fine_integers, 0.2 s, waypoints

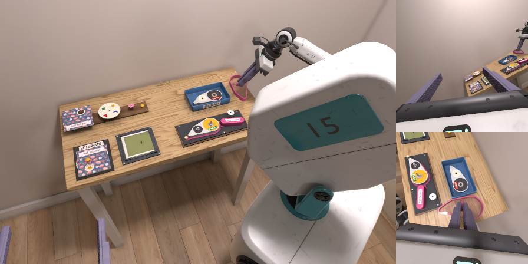R 519 -456 894, 39 29 -88, 59 -81 0, 9. L 349 381 1202, 84 -53 -9, -53 -78 -33, 128. Base. Camera 89 349 1667, 39 -48 -78, -75 -67 4
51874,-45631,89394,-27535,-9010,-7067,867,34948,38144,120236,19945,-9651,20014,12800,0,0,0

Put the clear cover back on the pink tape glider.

51818,-43113,91134,-28179,-7591,-7236,1,34937,38170,120230,19943,-9649,20013,12800,-9,3,3
